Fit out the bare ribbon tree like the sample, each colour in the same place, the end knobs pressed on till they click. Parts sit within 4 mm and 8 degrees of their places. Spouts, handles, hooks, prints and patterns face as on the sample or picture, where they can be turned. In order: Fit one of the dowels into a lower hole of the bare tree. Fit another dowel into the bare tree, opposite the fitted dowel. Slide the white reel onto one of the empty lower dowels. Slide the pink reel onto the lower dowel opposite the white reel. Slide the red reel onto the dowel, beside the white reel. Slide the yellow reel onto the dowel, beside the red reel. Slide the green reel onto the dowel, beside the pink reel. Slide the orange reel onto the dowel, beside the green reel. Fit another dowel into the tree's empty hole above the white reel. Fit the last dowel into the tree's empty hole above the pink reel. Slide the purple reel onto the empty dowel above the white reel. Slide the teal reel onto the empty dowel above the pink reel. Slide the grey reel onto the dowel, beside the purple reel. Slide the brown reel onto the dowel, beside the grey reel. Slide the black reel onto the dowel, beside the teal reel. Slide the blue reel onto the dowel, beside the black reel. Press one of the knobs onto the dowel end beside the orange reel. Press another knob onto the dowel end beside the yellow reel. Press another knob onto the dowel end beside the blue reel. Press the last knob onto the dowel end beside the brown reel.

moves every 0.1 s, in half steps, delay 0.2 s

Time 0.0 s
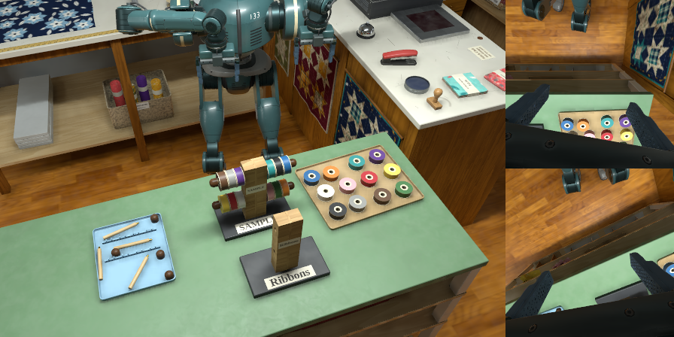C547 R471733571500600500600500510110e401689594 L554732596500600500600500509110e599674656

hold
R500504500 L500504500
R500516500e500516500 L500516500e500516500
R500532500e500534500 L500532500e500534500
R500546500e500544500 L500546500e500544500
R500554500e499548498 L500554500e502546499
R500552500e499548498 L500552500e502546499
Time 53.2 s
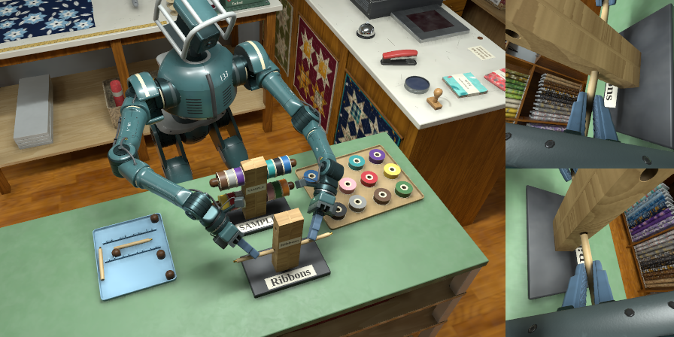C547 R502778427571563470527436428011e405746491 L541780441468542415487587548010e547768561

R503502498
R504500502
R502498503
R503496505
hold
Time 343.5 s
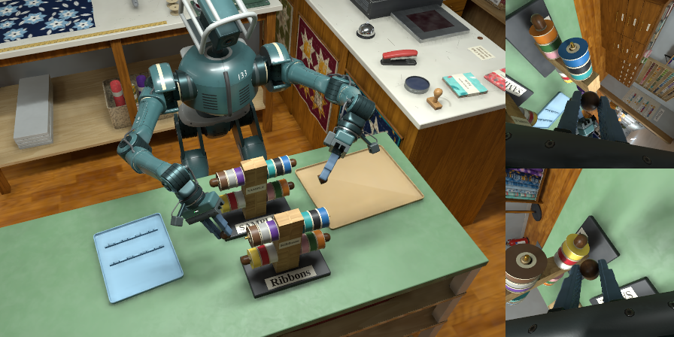C547 R481762435558576472425564517025e407751506 L548734455450553431493419442024e577740561

R510464494515522470500 L532552495486494524500
R509470492516522472500 L524538498489496518500
R508472491516522472500 L517524497495498512500
R508472491518520471500 L506510499
R507474489518518471500 L502504499498500501500
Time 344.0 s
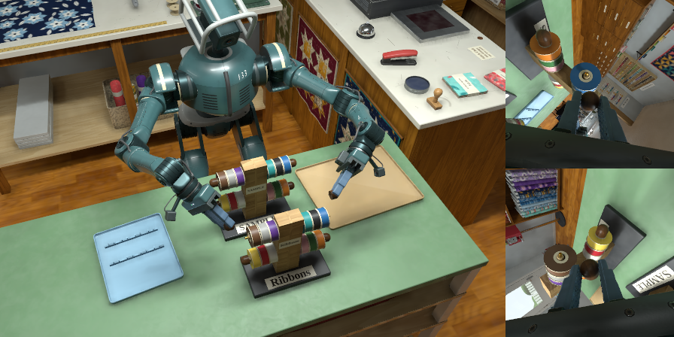C547 R484753435570564468450576541025e406752506 L556747454445533423514413452024e583755567

R507478489517518474500
R506478490515514478500
R503484494511510482500
R502490496506506490500
R501496497504504495500
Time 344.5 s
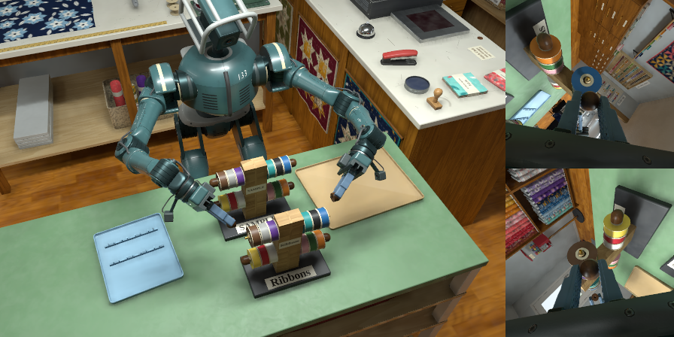C547 R485747432578552465474577558025e406753506 L556748454445532423516413453024e583756567

hold
R500500500500500500500
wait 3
L498500501
L497500499
hold
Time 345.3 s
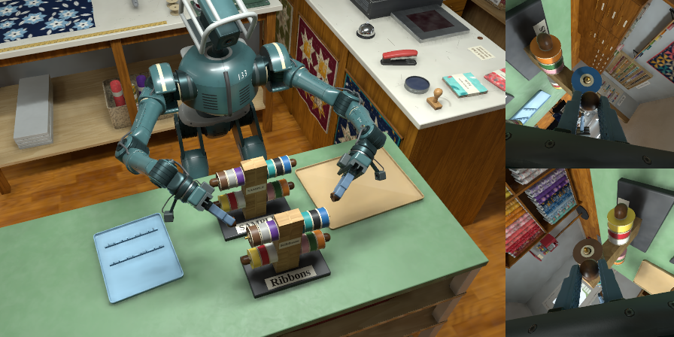C547 R486745431580549465480577561025e406754506 L556748454445532423516413453024e583756567

hold
hold
R503504494 L500506493
R505510485 L502512483
R510520473 L503522470
R514526464499500503500 L504526463
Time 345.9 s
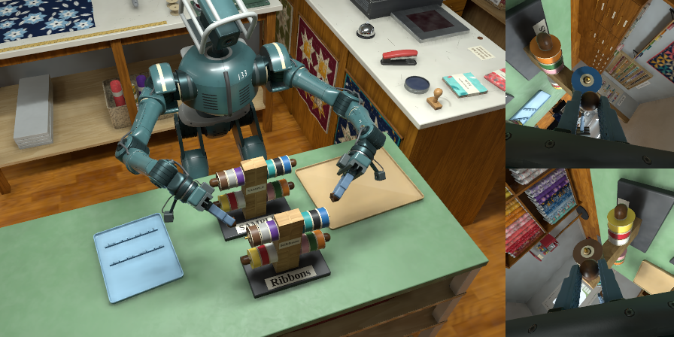C547 R486746431580549465480577561025e406754506 L556749453445532423515413453024e583756566

R517526465 L502524464502500499500
R517520474 L497518471
R518512487 L490510483
R521506497 L484504488
R521502504 L483500494
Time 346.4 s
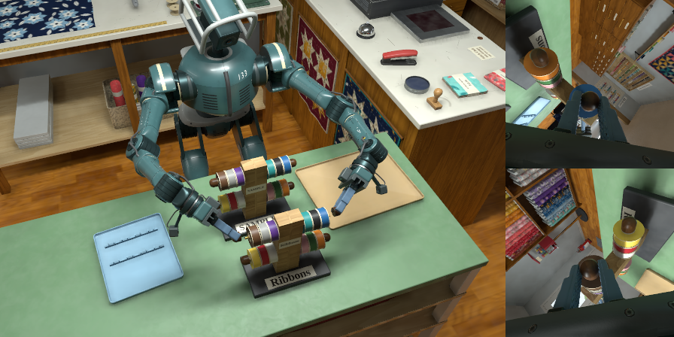C547 R490752423579550465479576561025e417751505 L556755445444533424515414452024e574755558

R517500506 L481500495
R513500506 L485500497
R509502504 L489500497
hold
L495500499500502500500
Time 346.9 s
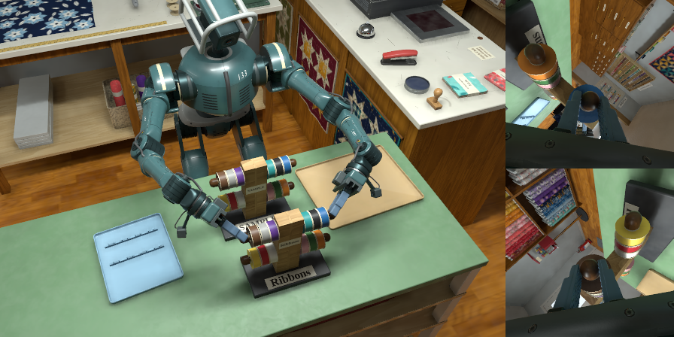C547 R494752424579550464479577561025e418751505 L552755443445533423515414452024e573756558

hold
hold
hold
hold
R509500504 L490500499500502500500
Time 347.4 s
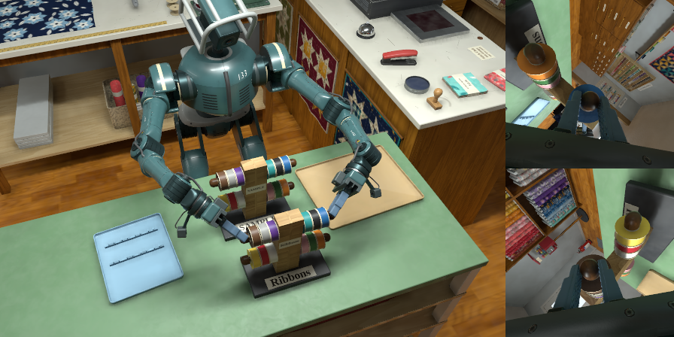C547 R494752424579550464479577561025e418752505 L552755443445533423515414452024e573755557

R512500505501496497500 L487500498498504501500
R513500506 L485500497
R516498507
R517498509 L483498498500504500500
L480498498
R517500509
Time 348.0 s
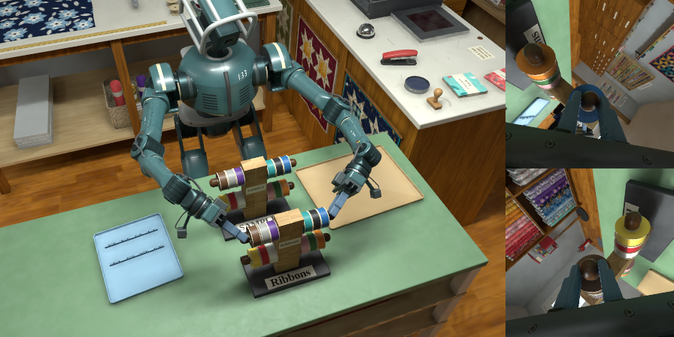C547 R494753424579550464479577561025e419752505 L552755443444533423515413452024e573756557

hold
R517500509501494497500
hold
hold
hold
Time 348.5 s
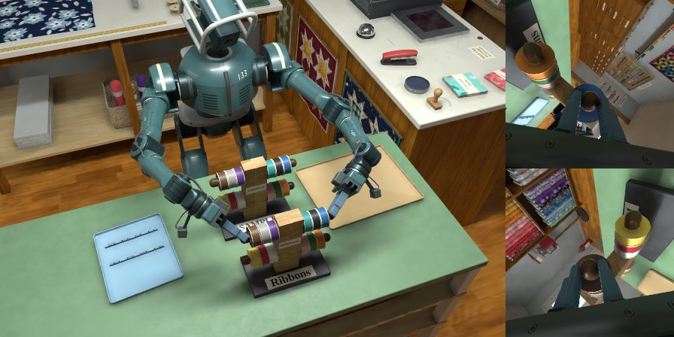C547 R494753424579550464479577561025e419752505 L552755443444532423515413452024e573756557

R513498506500496500500 L486502499
R510498506500498500500 L488500500
R506498503 L493500500500502500500
R504500502500500500500 L496500500
R501500502 L498500501
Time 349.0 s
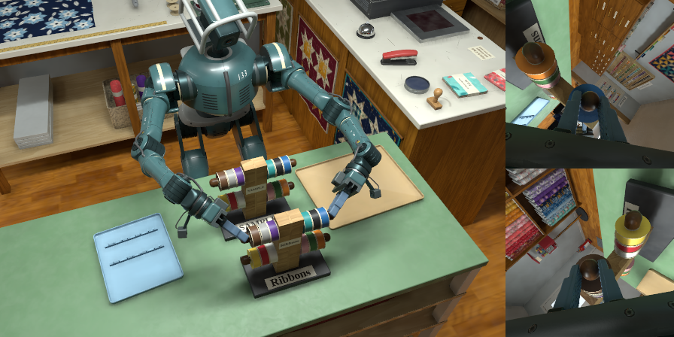C547 R494752424579550465479577561025e419751505 L552755443444532423515413453024e573756557

R498500501 L499500503502500499500
L501500502
hold
hold
hold
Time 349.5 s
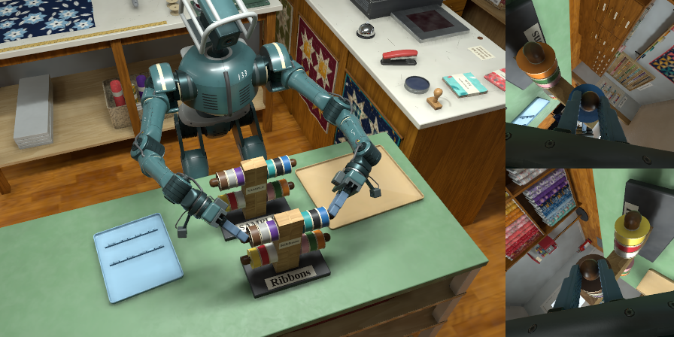C547 R494752424579550465479577561025e418752505 L552755443444533424515413452024e573755557

hold
L501502502
R497498499 L503502501
L503502501
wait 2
R501500502 L498502501
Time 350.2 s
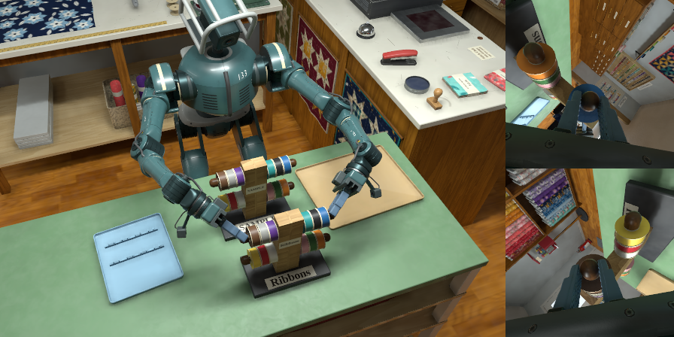C547 R494752424579550465479576561025e418751505 L552755443444533424515413452024e573755557

R504502502 L496504500
R504504502 L496506500
R504506502 L496506500
L497506499501502497500
R503504501500498500514 L497506499501502497514
hold
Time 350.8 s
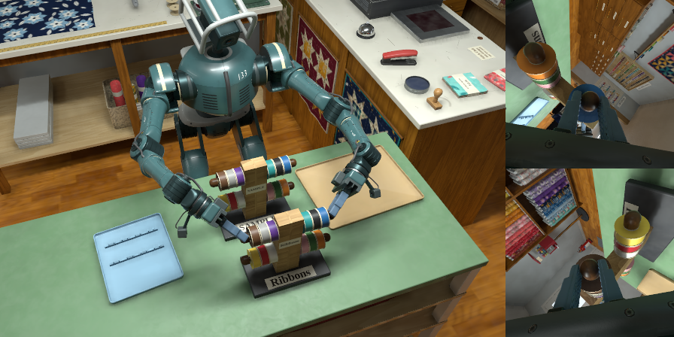C547 R494753424579549464480577561025e418752505 L552755443445532423516413453024e574756558

hold
hold
R498498501
R494498501 L505498504
R484496500 L513496511
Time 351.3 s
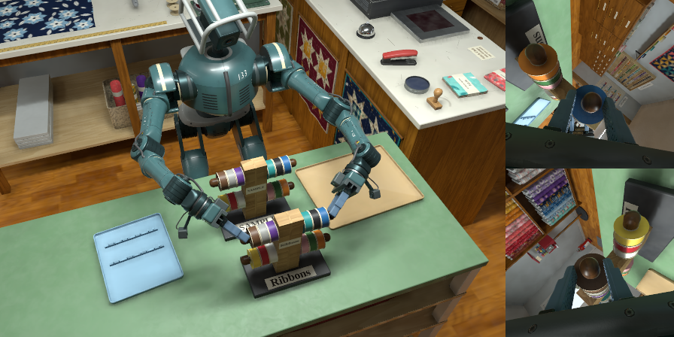C547 R495753424579550465479577561039e418752505 L551756443444533424514413452038e573756558

R464490502 L531490526
R446482506 L547482537
R433474511 L556478548
R431470512500500500536 L553480552500502500536
R444476512 L542488540
